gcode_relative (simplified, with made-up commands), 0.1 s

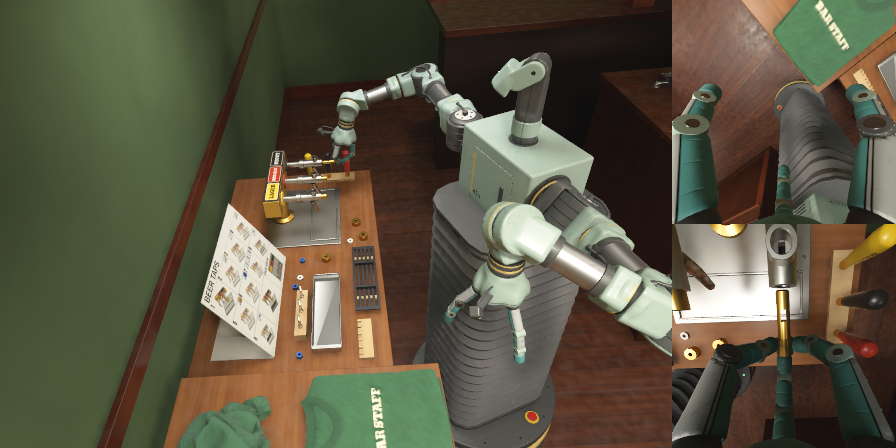R 267 -695 184, 20 -9 -98, -77 -63 -11, 12, tips 0 -15 146, 15 9 146, -8 5 144. L 334 357 451, 0 0 -100, 84 -54 0, 142, tips 0 82 147, 71 -41 147, -71 -41 147. Base. Camera 758 808 1204, -22 -73 -65, -93 35 -8

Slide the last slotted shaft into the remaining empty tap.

T1 G91 G1 X2.0 Y-0.8 Z-0.3 A0.1 B0.1 C-0.1 S0.0
